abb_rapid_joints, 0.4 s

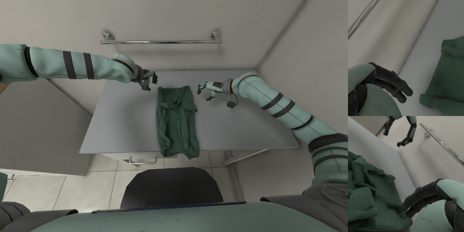R joints 35 57 -29 110 87 -54 6, 508 -174 288, 15 23 -96, 63 73 27, 40, tips 13 13 105, 18 66 105, 4 66 106. L joints 97 54 -98 103 65 -44 74, 562 80 314, 8 -5 -100, -86 50 -9, 36, tips 13 -15 104, 18 -64 105, 4 -64 105. Torso joints 233. Base. Head -3 52. Camera 138 -5 732, 51 -3 -86, -5 -100 1
T_ROB_R: MoveAbsJ [34.8,57.5,-29.1,110.1,87.2,-54.3,5.9], vmax, fine, tool0;
T_ROB_R: g_MoveTo 39.8;
T_ROB_R: Set_thumb [12.7,13.1,104.5];
T_ROB_R: Set_index [17.6,65.5,105.3];
T_ROB_R: Set_middle [3.8,65.6,105.6];
T_ROB_L: MoveAbsJ [97.1,54.4,-97.8,103.0,65.3,-43.5,74.1], vmax, fine, tool0;
T_ROB_L: g_MoveTo 35.9;
T_ROB_L: Set_thumb [12.9,-15.1,104.3];
T_ROB_L: Set_index [17.9,-63.6,105.0];
T_ROB_L: Set_middle [3.7,-63.6,105.0];
Set_torso [232.8];
Set_base [0.0,0.0,0.0];
Set_head [-3.0,51.6];

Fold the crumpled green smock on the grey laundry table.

T_ROB_R: MoveAbsJ [28.5,55.6,-25.5,106.1,107.3,-52.0,-25.1], vmax, fine, tool0;
T_ROB_R: g_MoveTo 40.2;
T_ROB_R: Set_thumb [12.9,12.8,104.5];
T_ROB_R: Set_index [17.6,65.7,105.4];
T_ROB_L: g_MoveTo 35.8;
T_ROB_L: Set_thumb [12.8,-15.2,104.3];
T_ROB_L: Set_index [18.0,-63.6,105.0];
T_ROB_L: Set_middle [3.7,-63.2,105.0];
